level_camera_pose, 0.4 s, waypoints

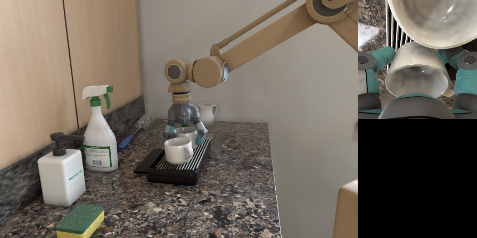R 14 316 905, 7 100 -1, -85 7 52, 71, tips 0 -46 119, 40 23 119, -40 23 119. Camera 404, -1 27 96, 100 3 0
R503579476507600499415507552071t500500500i500500500m500500500

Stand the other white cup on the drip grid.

R504579476507600499415507552073t500498500i501500500m499500500
